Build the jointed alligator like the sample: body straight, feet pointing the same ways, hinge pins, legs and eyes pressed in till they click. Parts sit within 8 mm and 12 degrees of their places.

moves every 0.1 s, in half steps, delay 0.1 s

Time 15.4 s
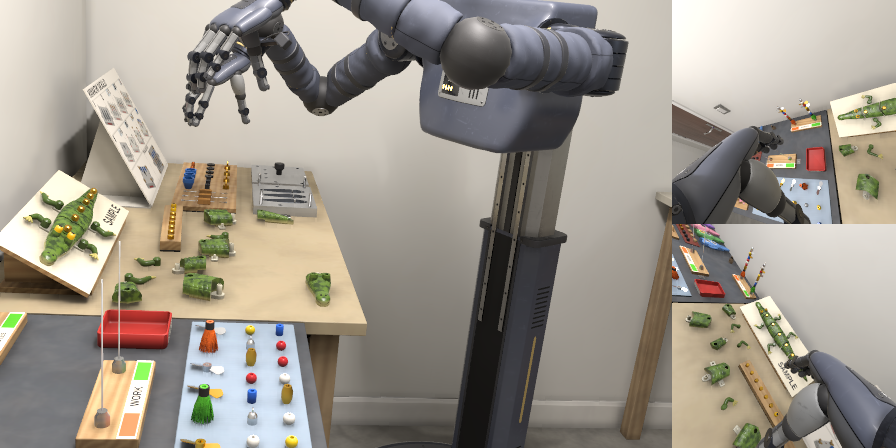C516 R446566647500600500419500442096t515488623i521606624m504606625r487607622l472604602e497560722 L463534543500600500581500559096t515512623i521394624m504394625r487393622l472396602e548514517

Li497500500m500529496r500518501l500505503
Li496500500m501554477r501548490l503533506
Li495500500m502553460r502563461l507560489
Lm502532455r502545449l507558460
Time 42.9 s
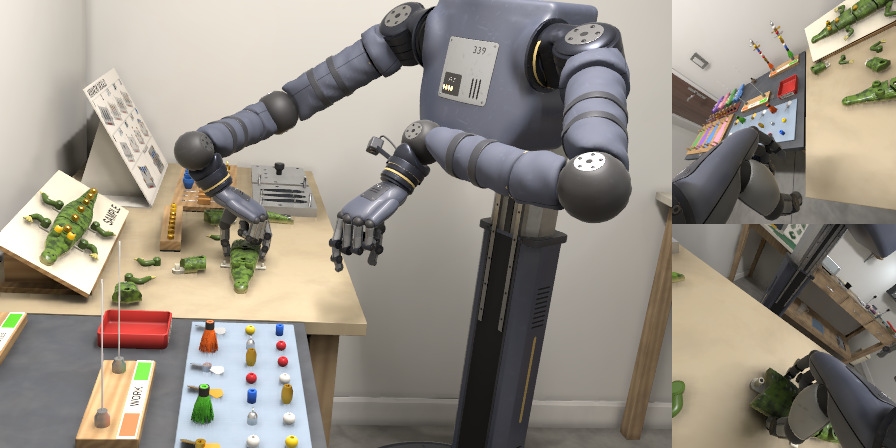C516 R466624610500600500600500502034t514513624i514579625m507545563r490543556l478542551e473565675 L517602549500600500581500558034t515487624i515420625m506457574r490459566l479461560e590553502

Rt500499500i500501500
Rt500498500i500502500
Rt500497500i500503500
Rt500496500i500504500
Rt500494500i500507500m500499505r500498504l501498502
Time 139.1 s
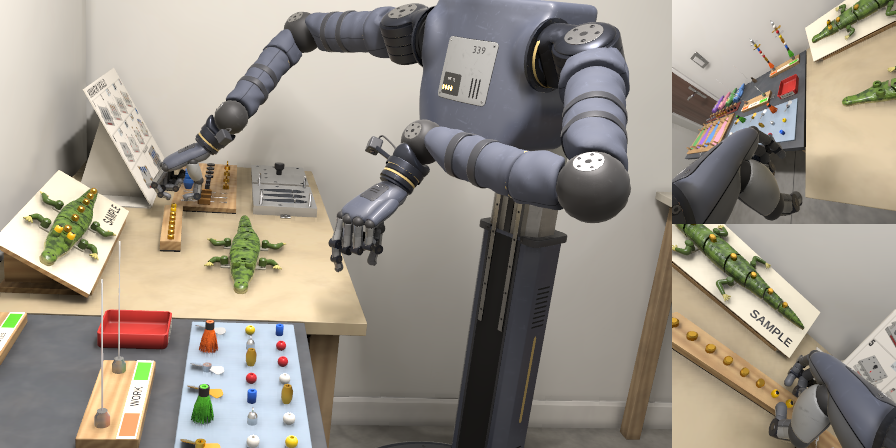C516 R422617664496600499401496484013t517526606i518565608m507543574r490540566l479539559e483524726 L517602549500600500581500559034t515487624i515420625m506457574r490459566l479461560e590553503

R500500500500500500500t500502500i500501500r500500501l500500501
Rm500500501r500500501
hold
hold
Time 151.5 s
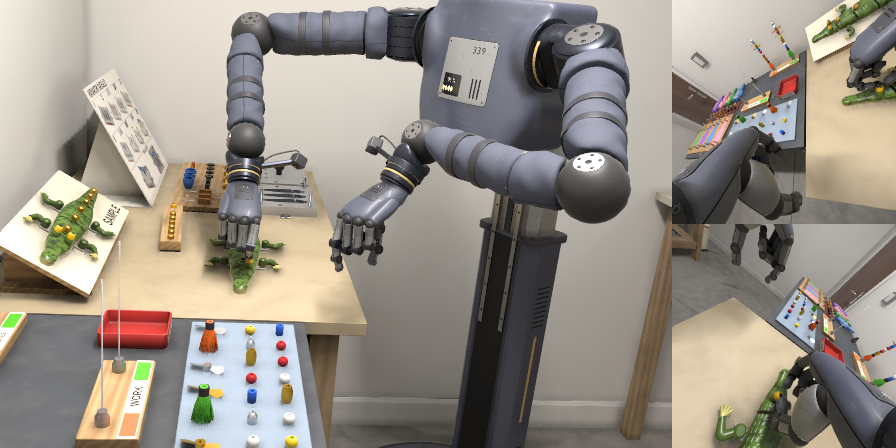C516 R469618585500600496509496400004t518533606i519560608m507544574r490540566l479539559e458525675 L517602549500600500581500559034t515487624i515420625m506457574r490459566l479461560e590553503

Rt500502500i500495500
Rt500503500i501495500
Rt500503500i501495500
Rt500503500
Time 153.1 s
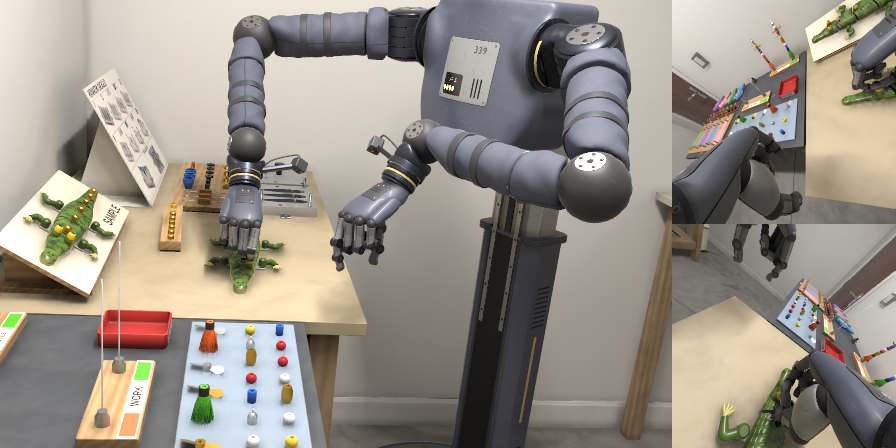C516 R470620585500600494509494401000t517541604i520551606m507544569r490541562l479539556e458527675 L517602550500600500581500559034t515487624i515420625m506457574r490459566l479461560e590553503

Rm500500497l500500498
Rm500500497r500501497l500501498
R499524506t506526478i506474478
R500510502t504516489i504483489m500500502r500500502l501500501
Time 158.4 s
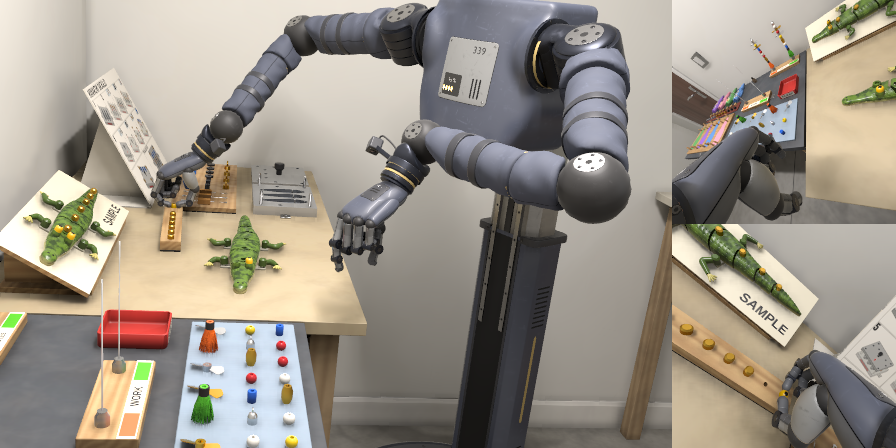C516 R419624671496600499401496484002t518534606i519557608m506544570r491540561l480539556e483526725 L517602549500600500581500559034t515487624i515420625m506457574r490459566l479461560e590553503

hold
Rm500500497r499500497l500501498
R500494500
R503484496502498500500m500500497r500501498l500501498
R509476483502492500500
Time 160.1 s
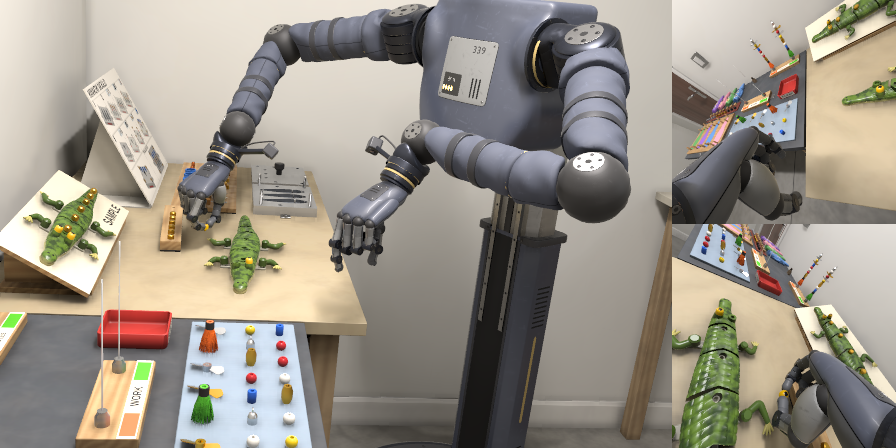C516 R445618618498600496452495412002t518534606i518557608m506545562r490543556l478541551e471532710 L517602549500600500581500559034t515487624i515420625m506457574r490459566l479461560e590553503

R552496397500448500500e455488407
R549496401500450500500
R546496408500454500500
R536498431500466500500
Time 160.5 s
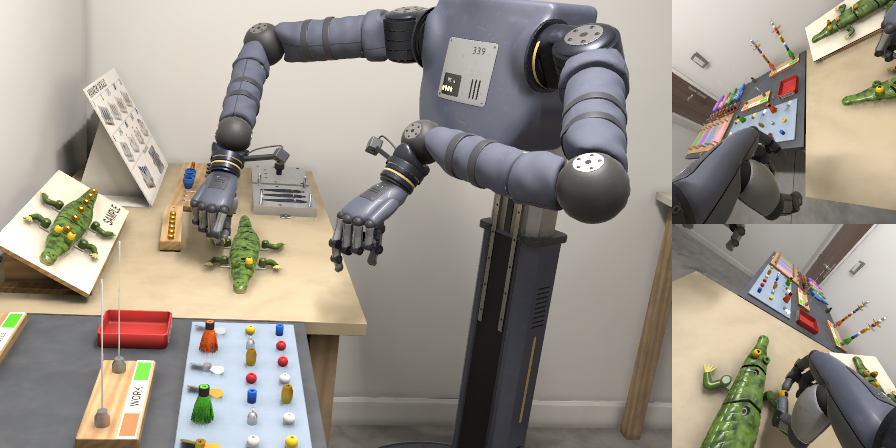C516 R457617593499600496493496400002t518534606i518557608m506545562r490543556l478541551e460530685 L517602549500600500581500559034t515487624i515420625m506457574r490459566l479461560e590553503

R523498457500478500500
R511498482
R503500496498496500500
hold
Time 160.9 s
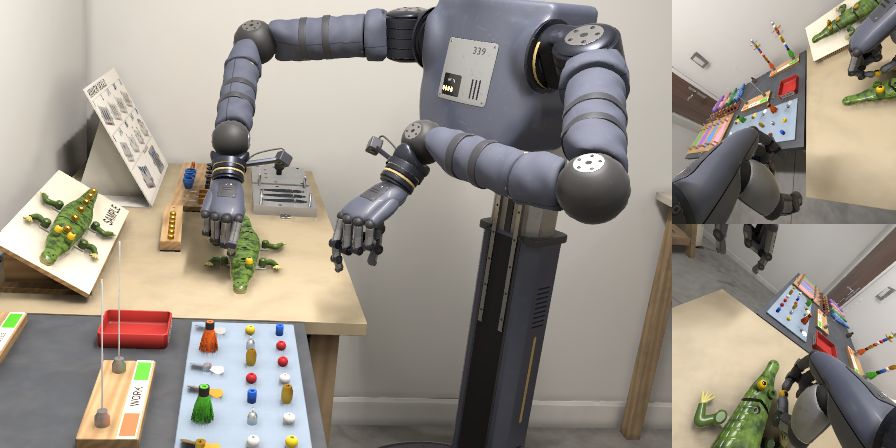C516 R462617585500600496507496400002t518534606i518557608m506545562r490543556l478541551e459529679 L517602549500600500581500559034t515487624i515420625m506457574r490459566l479461560e590553503

hold
R509508497
R515516494
R513520496
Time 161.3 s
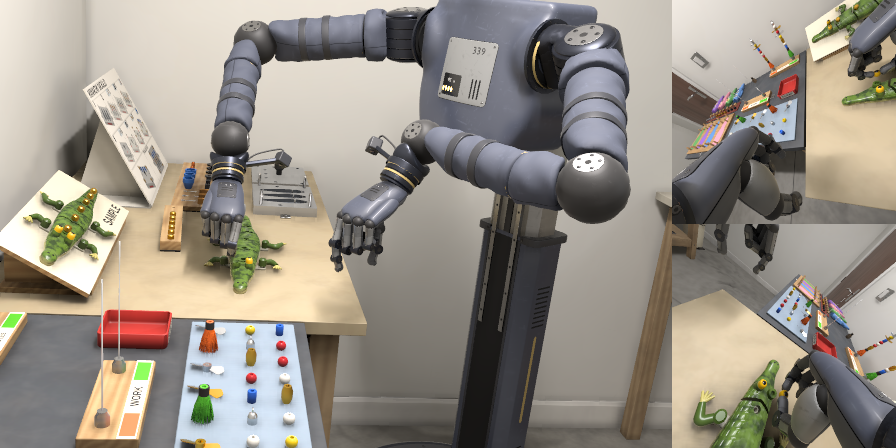C516 R463619585500600495508495400002t518534606i518557608m506545562r490543556l478541551e459530678 L517602549500600500581500559034t515487624i515420625m506457574r490459566l479461560e590553503

R504516499
R500508500
hold
R500502502
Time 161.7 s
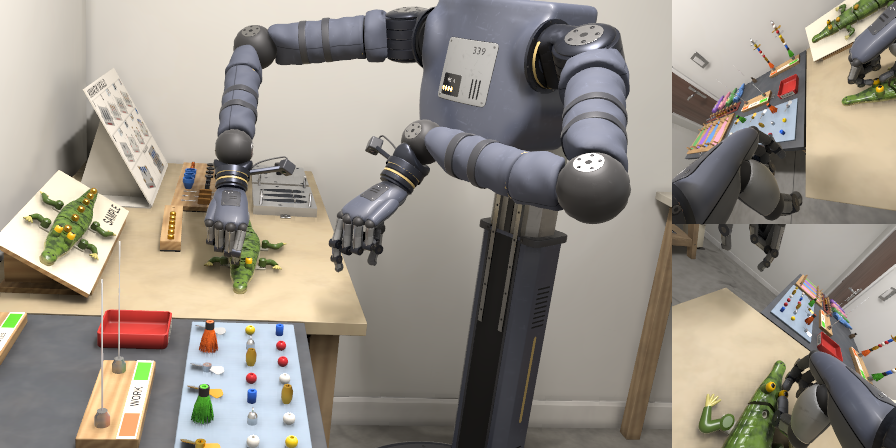C516 R464621584500600495508495400002t518534606i518557608m506545562r490543556l478541551e459532677 L517602549500600500581500559034t515487624i515420625m506457574r490459566l479461560e590553503

hold
Rt500503498i501495497
Rt500501499i500498499
Rt500499500i500501500
R500502500t500497500i500502500
Rt500496500i500503500e499494496
Rt500495501i499504500
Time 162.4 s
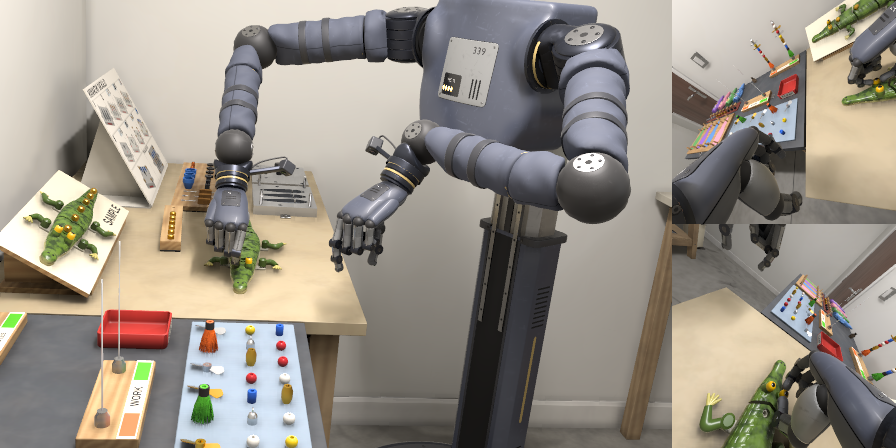C516 R464621584500600496508496400005t518532606i518559608m506545562r490543556l478541551e459531677 L517602549500600500581500559034t515487624i515420625m506457574r490459566l479461560e590553503

Ri499506500m500499505r500498504l500500503
Rm500499506r500499504l500499503
Rm500501507r500498507l501498506
Rt500501500m500500506
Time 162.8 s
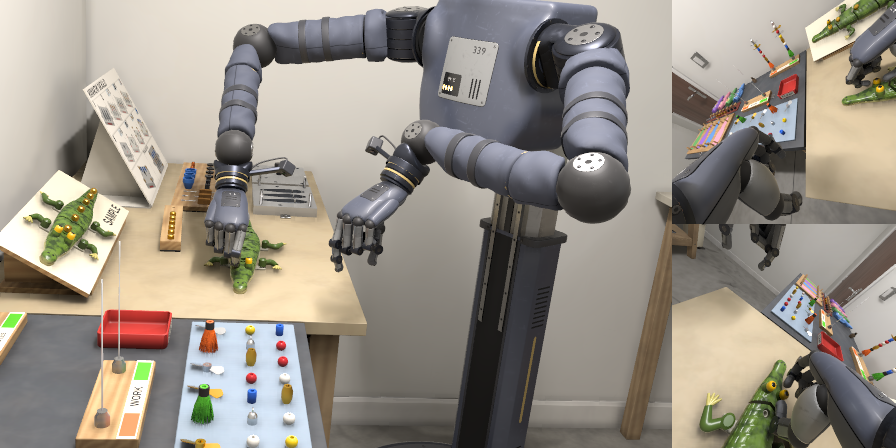C516 R464621584500600496508496400011t518528607i517565608m506544567r490541559l478541554e459531677 L517602549500600500581500559034t515487624i515420625m506457574r490459566l479461560e590553503

Rm500500505r500500504l500500503
R500496502m500499504r500500502l500500502
R499492504m500500502r500500502l500500502
R500486502
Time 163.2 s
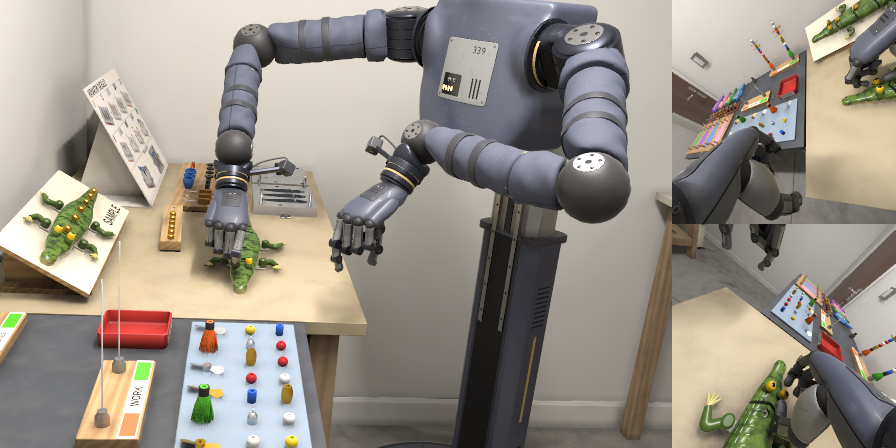C516 R464621585500600496508496400011t518529607i517565608m506543573r490541564l478540558e459530677 L517602549500600500581500559034t515487624i515420625m506457574r490459566l479461560e590553503

R502482500m500500501r500500502
R500486498
R498492498
hold
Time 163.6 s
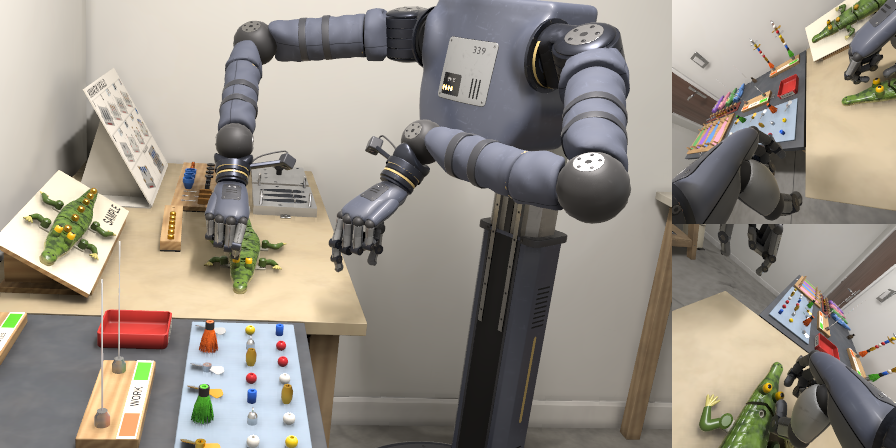C516 R464618585500600495508495400010t518529607i517565608m506543574r490541566l478539559e459529678 L517602549500600500581500559034t515487624i515420625m506457574r490459566l479461560e590553503

R500500498
hold
hold
Rt500504500i501495500
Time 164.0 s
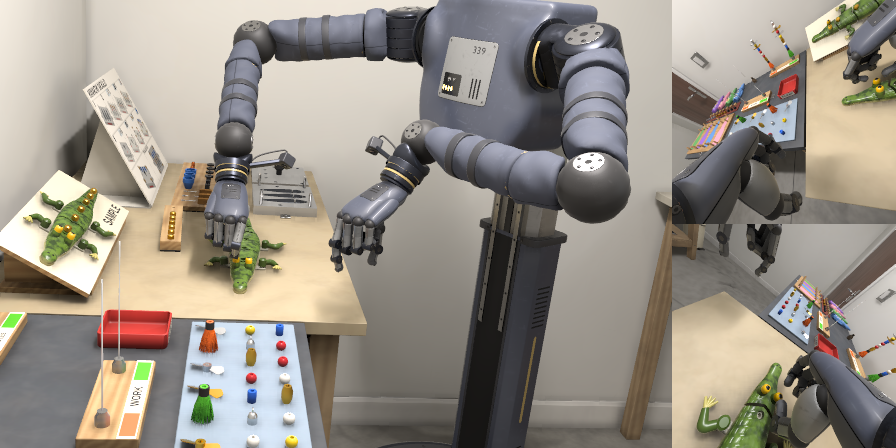C516 R463618584500600495508495400010t518529607i517565608m506543574r490541566l478539559e459529678 L517602549500600500581500559034t515487624i515420625m506457574r490459566l479461560e590553503

Rt500505500
Ri501495500
Ri501495500
Ri500495500
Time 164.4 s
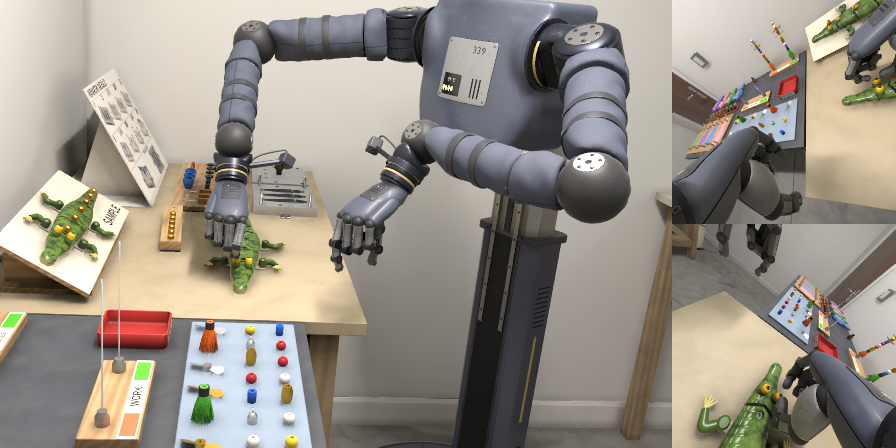C516 R463618584500600495508495400003t518534607i519560608m506543574r490541566l478539559e459529678 L517602549500600500581500559034t515487624i515420625m506457574r490459566l479461560e590553503

Rt500501500i500495500
Rt499502500i500495500
Rt500503500i501495500
Rt500503499i501496499
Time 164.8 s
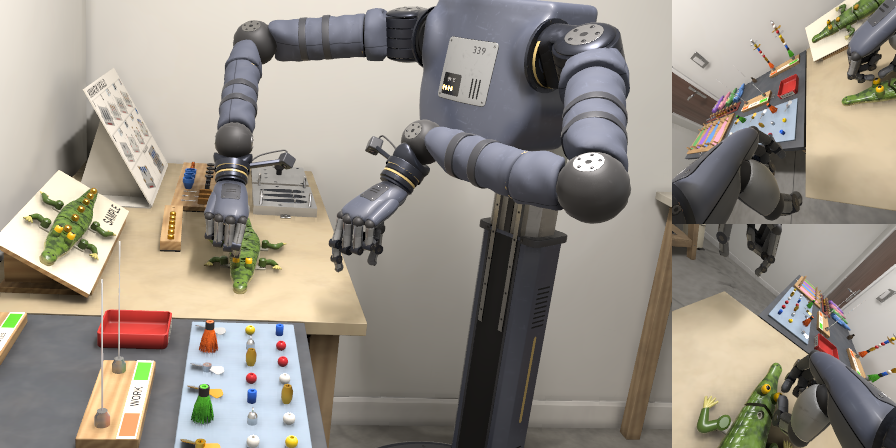C516 R463618584500600495508495400000t517536607i519554609m506543574r490541566l478539559e459529678 L517602549500600500581500559034t515487624i515420625m506457574r490459566l479461560e590553503

Rt500504499
Rt500504500
R502508500t500504500
R502518502t500504500
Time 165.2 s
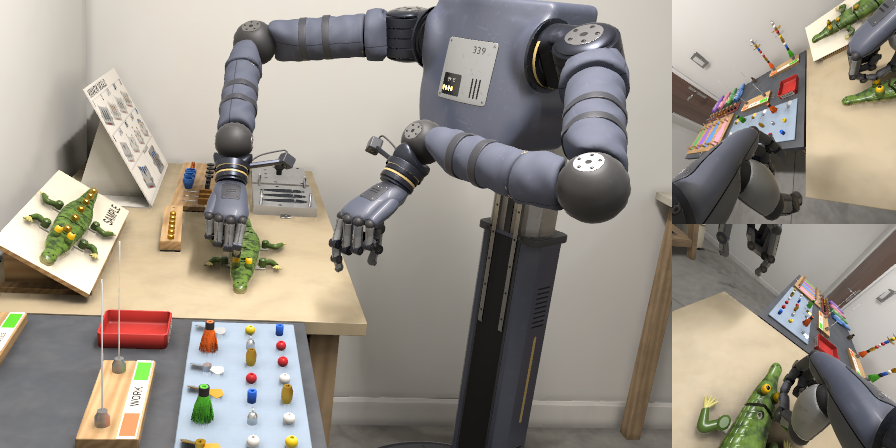C516 R464618584500600495508495400000t517540607i520552608m506543574r490541566l478539559e459530678 L517602549500600500581500559034t515487624i515420625m506457574r490459566l479461560e590553503

R501520504t500501499i500498499m500500499r500500499
R501524508502500498500t502511493i502488492m500500498r500500498l501500499
R500528510t504521484i505478483m500500497r500500497l501500497
R500532512t506528476i507473475m500500497r500500497
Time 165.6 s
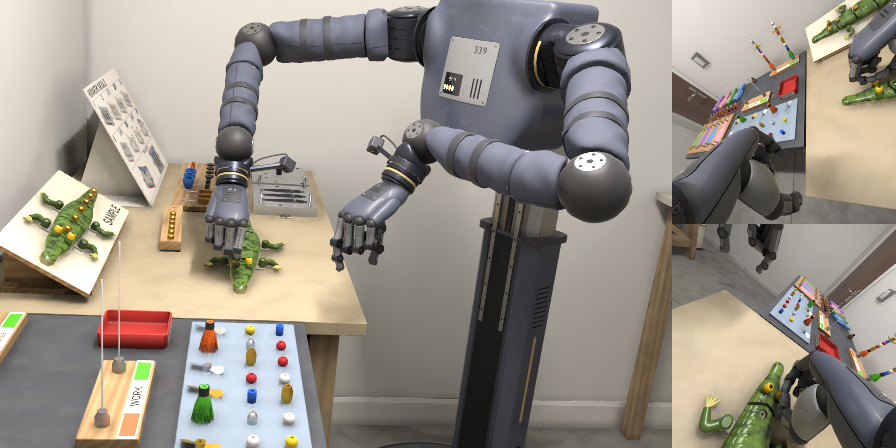C516 R464620584500600495507495400000t517541604i520551605m506543573r490541564l479540558e459531678 L517602549500600500581500559034t515487624i515420625m506457574r490459566l479461560e590553503

Rt506528477i506474477m500500497r500500497
Rm500500497r500500497l500500498
Rm500500497r500500497l500500498
Rm500500497r500500497l500501498
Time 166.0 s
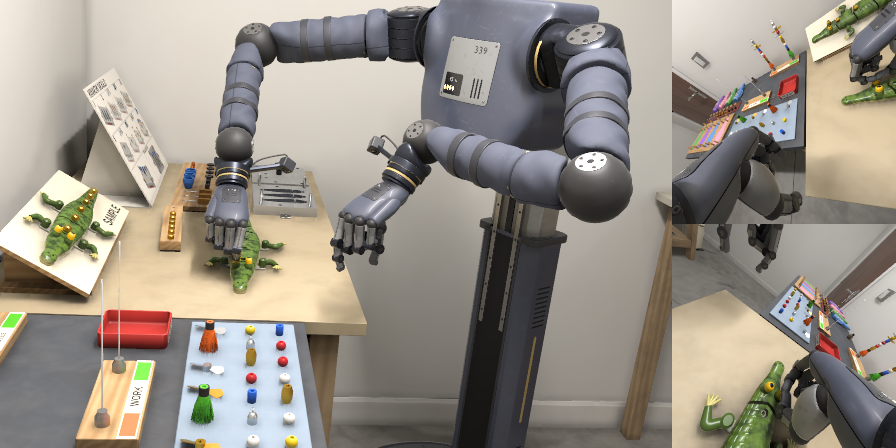C516 R464620585500600494507494400000t517542604i520552605m506544569r490540561l479540555e459531678 L517602550500600500581500559034t515487624i515420625m506457574r490459566l479461560e590553503

R501528508t506527478i506473478l500500498
R501516504t504520486i504480486m500500501r499500500l501500500
R502502500t502505497i501495497m500500502r500500502l501499504
R502492502t501492502i499507502r500501505l500499504
R505484507t500501502i499499502m500500506r500500506l500499505
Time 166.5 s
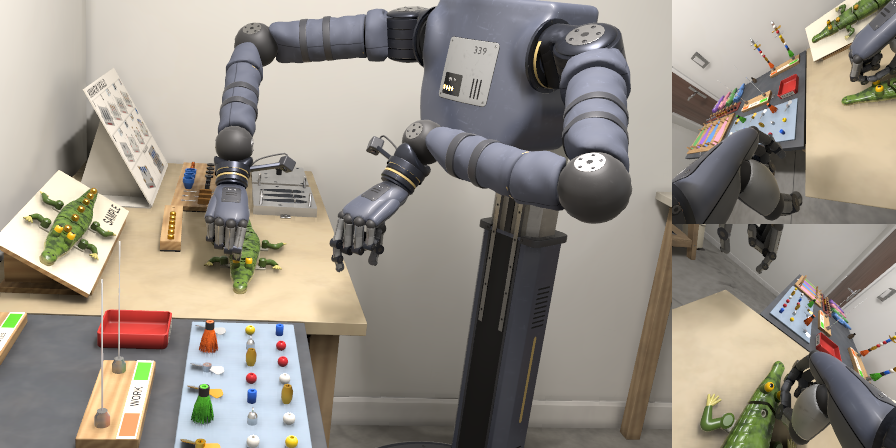C516 R464619585501600496508496400000t517542604i520552606m506544569r490540561l479539556e459530678 L517602549500600500581500559034t515487624i515420625m506457574r490459566l479461560e590553503

R517480521t501510495i501491496m500500504r500500503l500500502
R530484537t504524484i505478485m500501500r500500499l500501499
R535496548500502500500t506529473i507474474m500500497r500500497l501500497
R535506548t506529474i506474474m500500497r500500497l501501497
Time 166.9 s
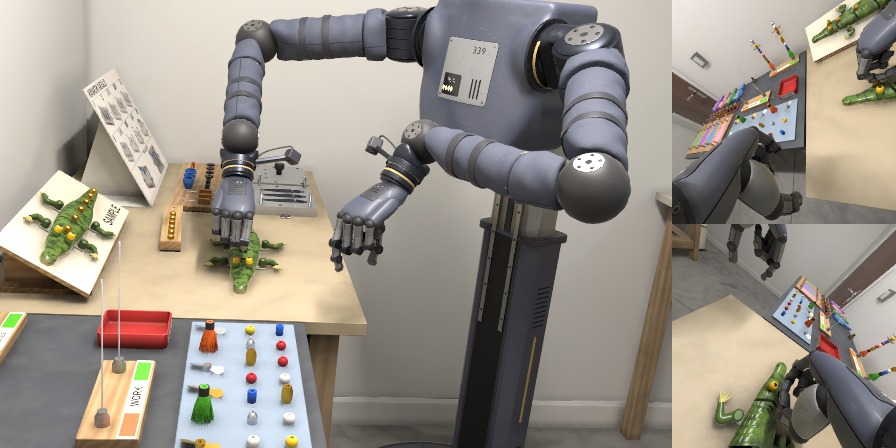C516 R467616589501600496508496400000t518542606i520552608m506544572r490540565l479539559e460529683 L517602549500600500581500559034t515487624i515420625m506457574r490459566l479461560e590553503

R527514535t507529474i507474475m500500497r500500497l501501498
R515518519m500500497r500500497l500500498
Rt506525477i506476478m500500497r500500497l500500498
R502504500t505521482i506479483m500500497r500500497l500500498
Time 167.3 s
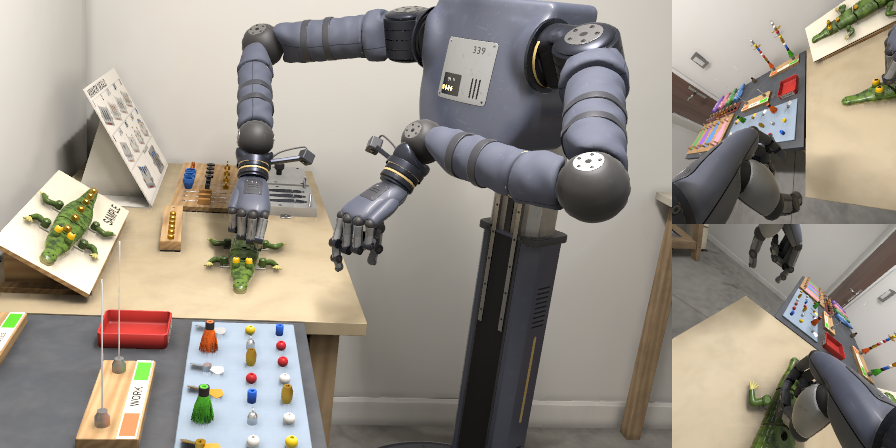C516 R473619597501600496507496400000t517544606i519552607m506544568r490540560l479540555e463532691 L517602549500600500581500559034t515487624i515420625m506457574r490459566l479461560e590553503

Rt504516486i505483487m500500497r500501497l500501498
Rt503512490i504488491m500500497l500501498
Rt502508492i503491493m500500497r500501497l500501498
R500502500t501504495i502496496m500500497l500501498
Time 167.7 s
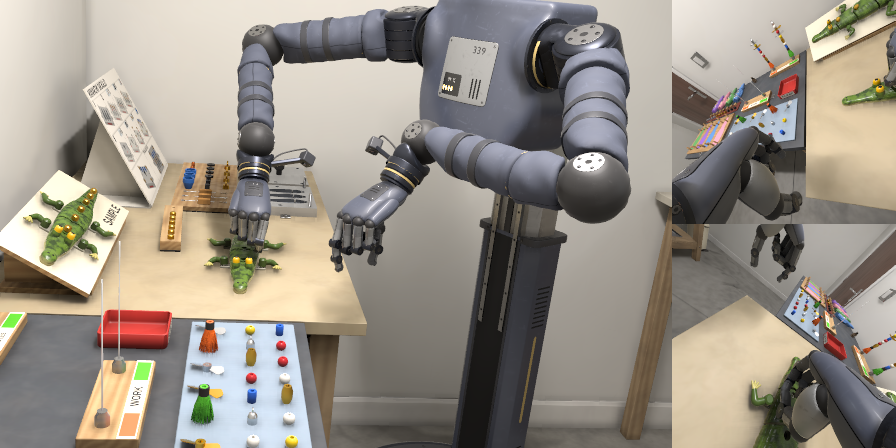C516 R473619597501600496507496400000t517543605i519552607m507544564r490541557l478541552e462532691 L517602549500600500581500559034t515487624i515420625m506457574r490459566l479461560e590553503

R504506503t500499499i501501500m500501497r499501497l500501498
R509514506t501498500i501502501m500501499r499501499
R509520506t500498500i500502501m500501502r499501502l500500501e502512500
R507526505m500500505r500500504l501499503e501512496
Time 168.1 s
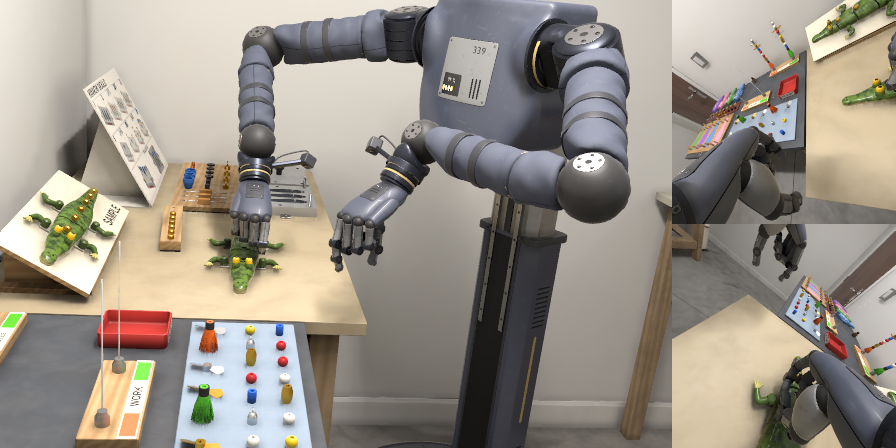C516 R474621598501600496507496400000t517541605i520554607m507545561r490542555l478542550e463533691 L517602549500600500581500559034t515487624i515420625m506457574r490459566l479461560e590553503

R504522503500500502500t502512493i502489492m500499505r500499504l501499504e501510496
R502516502t505523483i505478482r500500502l501499502e502510498
R499514504t506527476i507475476m499500500r500501500l501500500
R499516506t505524480i506478481m500500497r500501497l500501498
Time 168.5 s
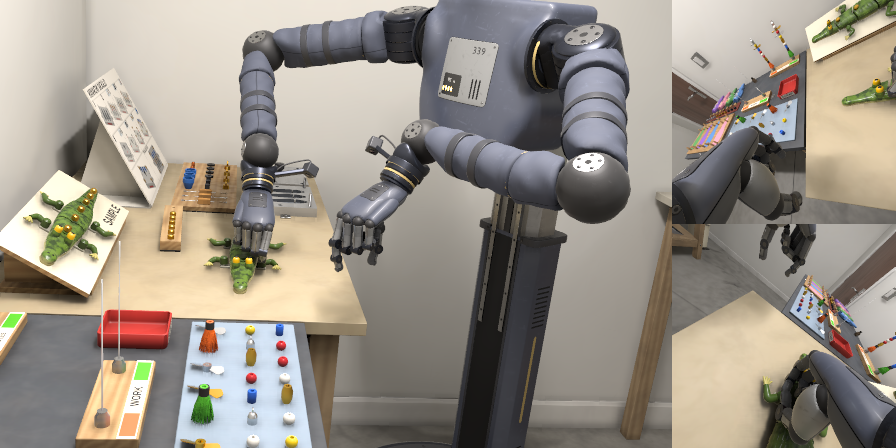C516 R475625598500600495507495400000t517542603i519552606m507544566r490542559l479541554e463535691 L517602549500600500581500559034t515487624i515420625m506457574r490459566l479461560e590553503

R498522510t505522483i506479484
R498526512t504520486i505481486m500501498
R498532514t504519488i505481488m500501500r499500500
R498536514t503517490i504483490m500500502r500500501l501499501
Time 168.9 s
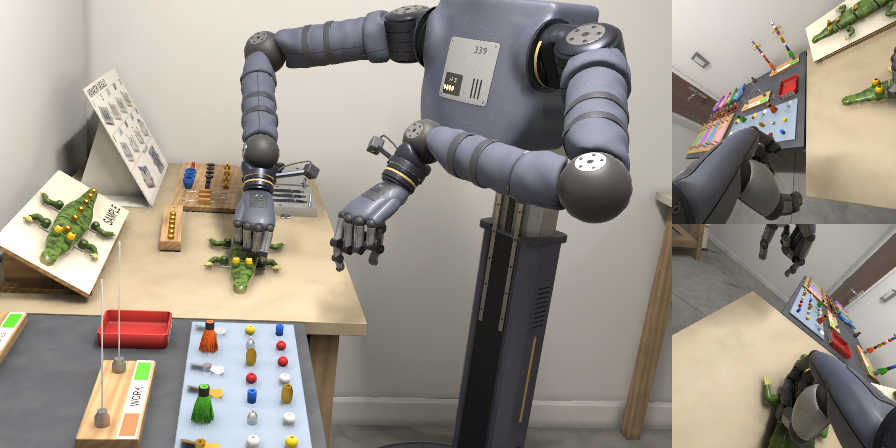C516 R475625598500600494507494400000t517543603i519553605m506545563r490542556l478542552e463535691 L517602549500600500581500559034t515487624i515420625m506457574r490459566l479461560e590553503

Rt503515493i503485493r500500502
Rt502512495i502487495m500499503l501499502
Rt502510497i502490497r500499502
Rt501507499i501492498m500500503r500499502l500500502
R496532513t501506500i501493499m500500502
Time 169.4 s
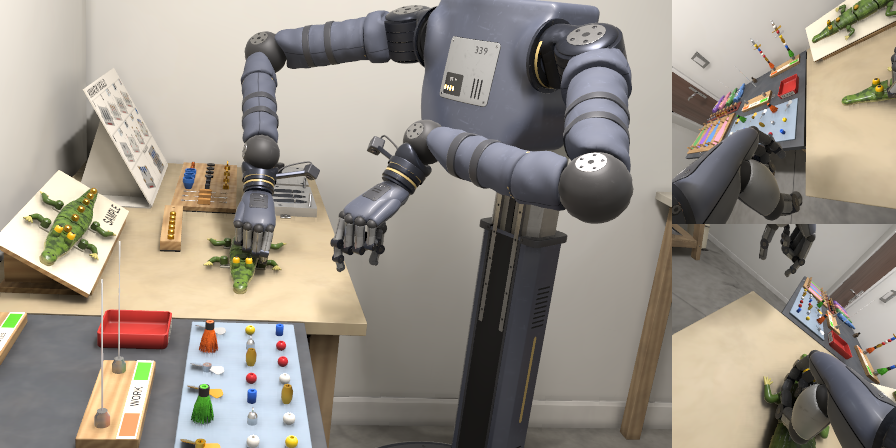C516 R475625598500600494507494400000t517543603i519553605m506544566r490542559l479540554e463536691 L517602549500600500581500559034t515487624i515420625m506457574r490459566l479461560e590553503

R499518508t501502501i500497500m500500502r500500502l500500502
R500502500504500499500t500495503i499503502m500500502r500500503l500500502
R498488500t501491503i499507502m500500502r500500504l500500503
R494476499t500500503i500498502m500500506r500499505l501499504
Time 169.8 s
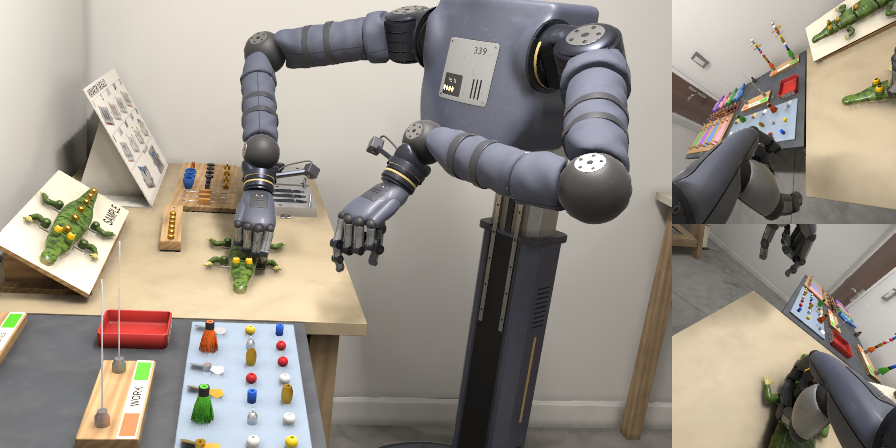C516 R475625598500600496507496400000t517543604i519553606m507544569r490541561l478540556e463535691 L517602549500600500581500559034t515487624i515420625m506457574r490459566l479461560e590553503

R474468498t501506498i501494498m500500504r500499503
R454470496t503520488i504481488m500500501r500500499l501499500
R432482495500498500500t500501499i500498499m500500501r500500501l500500501
R420494493t502512492i502488493m500500499r500500499l500500499e493484483
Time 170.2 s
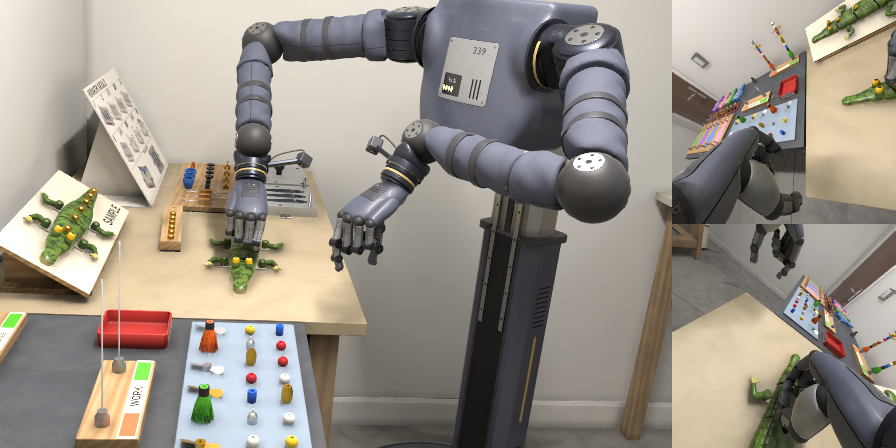C516 R468619598500600496507496400000t518542605i519552606m507543573r490541565l479539559e461527689 L517602549500600500581500559034t515487624i515420625m506457574r490459566l479461560e590553503

R434502493t504523482i505479484m500500497r500500497l500500498
R464506500t506529474i507474476r500500497
R484502501t505527477i505476479m500500497r500500497l501501497
Rt504523481i505480482m500500497r500500497
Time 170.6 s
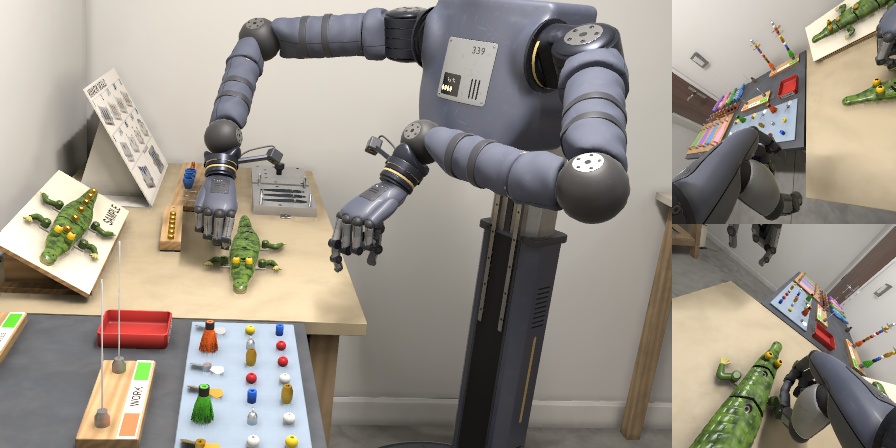C516 R456619597500600496508496400000t517543606i519552607m507544570r490540563l479539557e461529688 L517602549500600500581500559034t515487624i515420625m506457574r490459566l479461560e590553503

Rt504519485i505482486m500500497l501501498
Rt503514488i504486489m500500497r500500497l500500498
Rt502510492i503491493m500500497l500500498
Rt501505495i502495496m500500497r500501497l500500498
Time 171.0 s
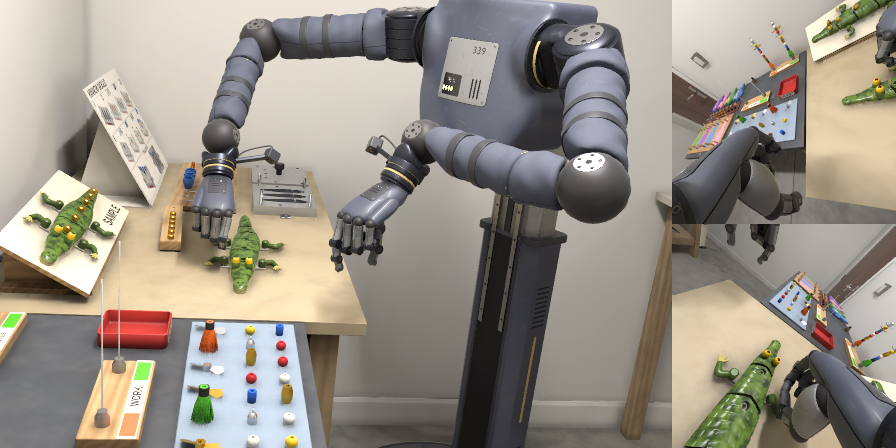C516 R456619597500600496508496400000t517542606i519552607m507544566r490541559l479540554e461529688 L517602549500600500581500559034t515487624i515420625m506457574r490459566l479461560e590553503

R502504500t500500498i501500499m500500497l500501498
R504512501t500498499i501502500m500500497r500501497l500501498
R504520501i499502501m500501500r499502499l500501499
R504524501m500501502r499501501l500500501
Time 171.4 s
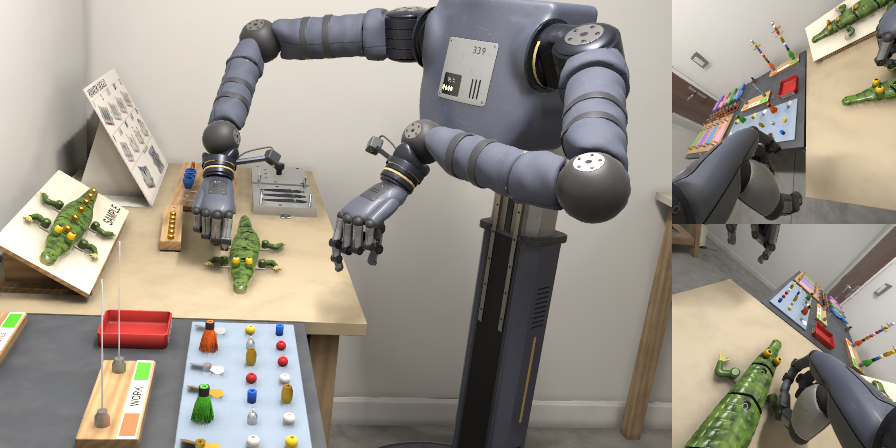C516 R456621597500600496508496400000t517540605i520553607m507544563r490542556l478541552e461530687 L517602549500600500581500559034t515487624i515420625m506457574r490459566l479461560e590553503

R502522500t502512493i502489493m500500504r500500503l500499503
R502518502t505523482i505479482l501499502
R502514502t506528475i507476475m499500500r500500501l501500500
R501514504t505524480i506479481m500500497r500501497l500501498
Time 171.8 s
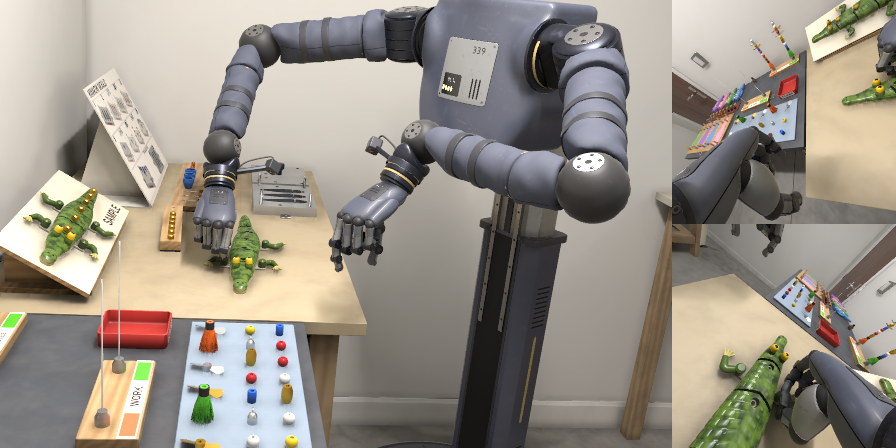C516 R457625597500600496508496400000t517542604i519552606m507544566r490542559l479541554e461532687 L517602549500600500581500559034t515487624i515420625m506457574r490459566l479461560e590553503

R501520506t504520484i505482485r500501497
R503524509t506526477i507476478m500500497l500501498
R502528511i507475477m500501498r499501498l500501498
R502532512t506527477
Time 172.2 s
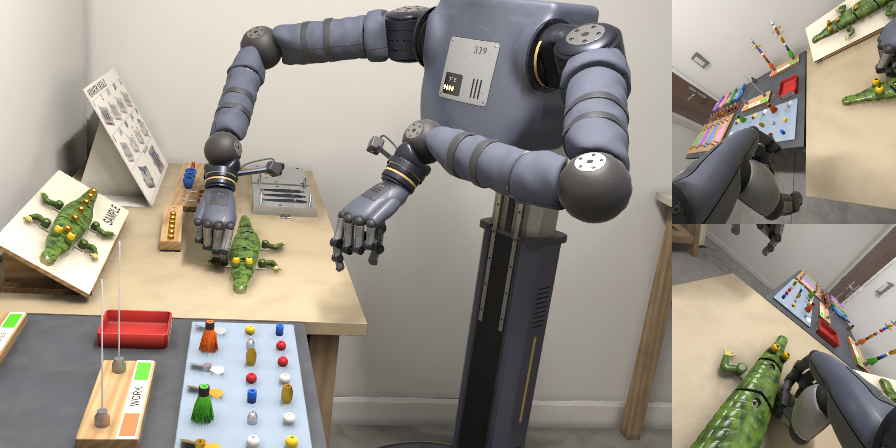C516 R457625597500600495508495400000t517543603i519553605m507544563r490543556l478542551e462533687 L517602549500600500581500559034t515487624i515420625m506457574r490459566l479461560e590553503

R504534513i507474478m500501500
Rt506527478
Rt506526479i507472479l500499501
R502534511r500500501
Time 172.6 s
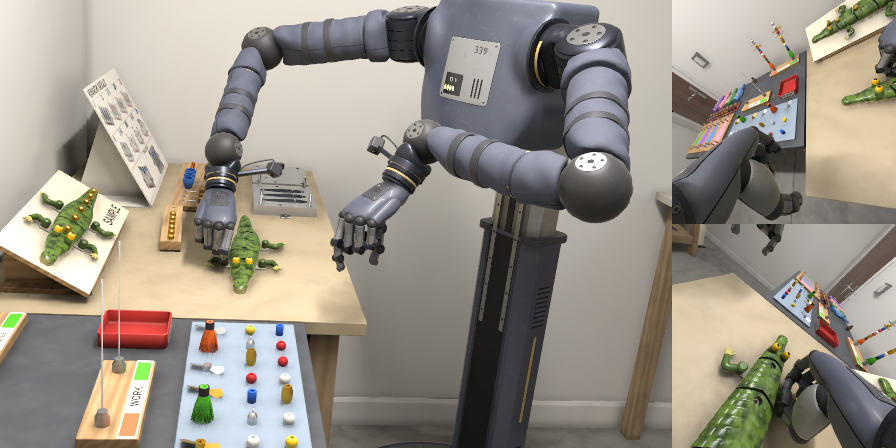C516 R457625597500600494508494400000t517544602i519554605m507545562r489543555l478542550e462533687 L517602549500600500581500559034t515487624i515420625m506457574r490459566l479461560e590553503

Rt506526479
Rl501500500
R503526509t505524482i506473482m500500501l501500500
R502510502t503512493i503484492m500499505r500500503l501500502
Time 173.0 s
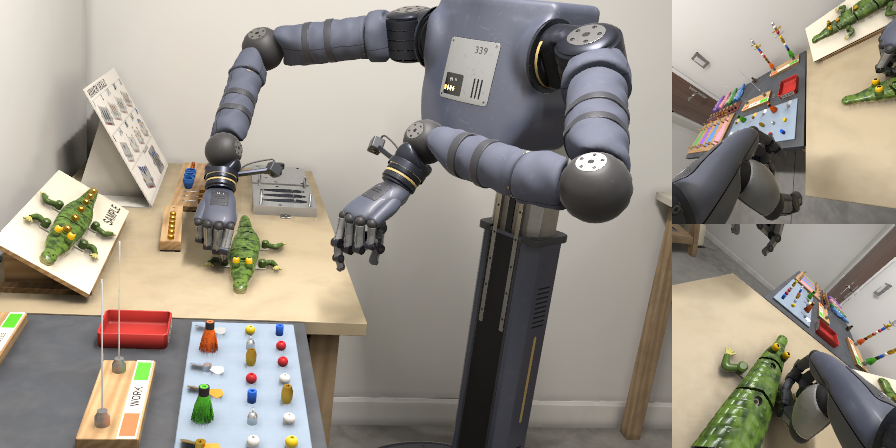C516 R457625597500600494508494400000t517545603i519555605m507545562r490543556l478542551e462533688 L517602550500600500581500559034t515487624i515420625m506457574r490459566l479461560e590553503

R500494500t501495501i500500501m500497508r501496506l501498503e495484493
R499480504t500489503i499507502m500499506r500497509l501498507
R496468522t501503499i500497499m500500507r500498507l501498507
R493466554t503518490i503484490m500501502r500501502l500500503
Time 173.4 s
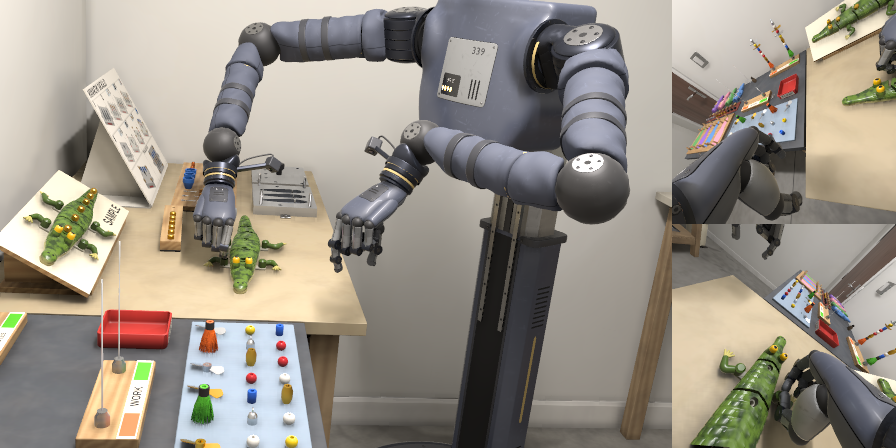C516 R456621599500600496508496400000t518538606i519557607m507543570r490540564l479539557e462529690 L516602549500600500581500559034t515487624i515420625m506457574r490459566l479461560e590553502

R488478581t505530478i506473479m500500498r500500497l500501498
R485494603t506529475i507475477m500500497r500500497l501500497
R484502595m500500497r500500497l501501498
R489504565500498500500i507474477m500500497r500500497l501501498
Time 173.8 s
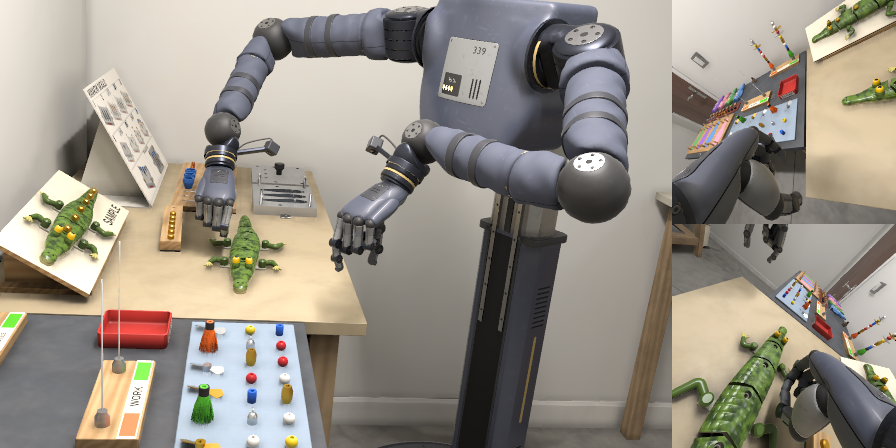C516 R453619618500600496508496400000t518544605i519553607m507544569r490540562l479540556e469528707 L517602549500600500581500559034t515487624i515420625m506457574r490459566l479461560e590553503

R494502534t505525478i506476480m500500497l500500498
R498502512t504521481i505479483m500500497r500500497l500500498
Rt504517485i505482487m500500497r500501497l500500498
Rt503513488i504486490m500500497l500501498
